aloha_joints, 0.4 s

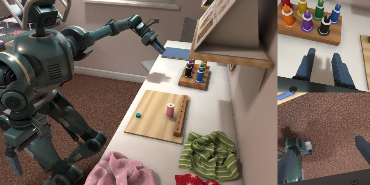R joints -1 92 18 116 -81 104 -153, 336 -423 60, 0 0 -100, 0 -100 0, 110. L joints 98 83 -75 123 -111 72 44, 488 359 155, 77 2 -64, 3 -100 0, 31. Torso joints 220. Base. Camera 793 -769 571, -31 81 -50, 93 37 3
[1.707, 1.440, -1.303, 2.148, -1.929, 1.250, 0.775, 0.28, -0.014, 1.600, 0.311, 2.023, -1.412, 1.823, -2.662, 1.00, 0.220, 0.000, 0.000, 0.000]

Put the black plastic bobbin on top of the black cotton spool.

done
